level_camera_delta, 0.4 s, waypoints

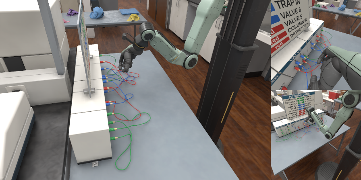R -73 511 885, -32 86 -40, -32 30 90, 28, tips 22 23 130, 22 89 131, 8 52 89, -13 49 80. Base. Camera 680, 0 58 81, 100 0 0

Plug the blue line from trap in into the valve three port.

R602491453513471514501t499499499i500501500m500500500r500500500 B500500500
